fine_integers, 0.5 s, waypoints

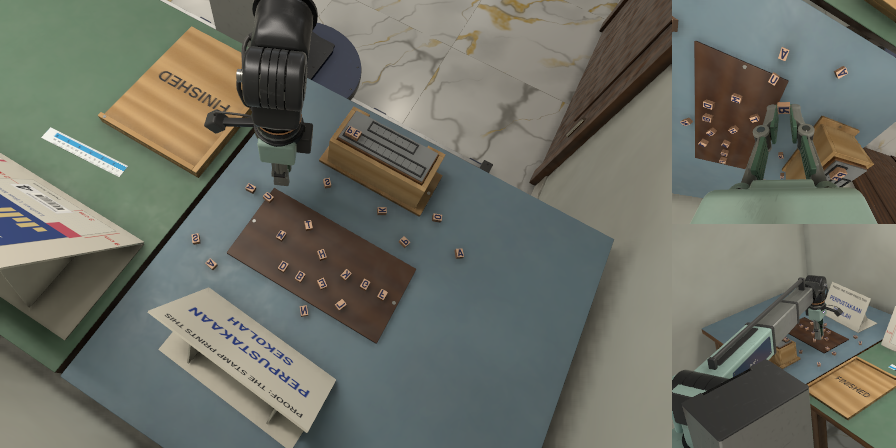R 386 -691 87, 0 -1 -100, -43 90 -1, 15. Camera 603 -978 743, -13 36 -92, 86 50 7
38584,-69072,8667,6868,-30612,99,1488

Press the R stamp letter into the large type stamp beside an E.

46399,-58478,12946,2367,-31314,69,4
